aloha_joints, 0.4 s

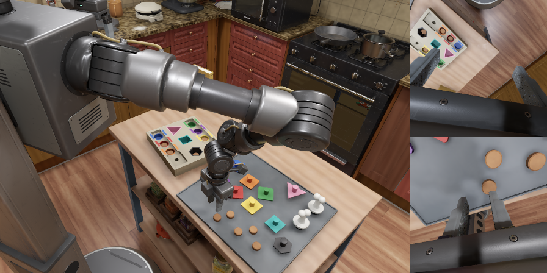R joints 60 79 -118 129 -42 -37 -22, 206 -437 69, 0 0 -100, -55 -83 0, 32. L joints 136 5 -92 125 -61 37 -141, 314 14 491, 0 0 -100, 0 100 0, 110. Torso joints 914. Base. Camera -353 -615 832, 72 28 -64, 38 -92 2
[2.373, 0.084, -1.612, 2.182, -1.065, 0.650, -2.457, 1.00, 1.051, 1.378, -2.062, 2.243, -0.728, -0.640, -0.388, 0.29, 0.914, 0.000, 0.000, 0.000]

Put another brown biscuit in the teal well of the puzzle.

[2.374, 0.083, -1.611, 2.183, -1.065, 0.650, -2.455, 1.00, 1.004, 1.422, -2.074, 2.204, -0.633, -0.619, -0.496, 0.29, 0.914, 0.000, 0.000, 0.000]
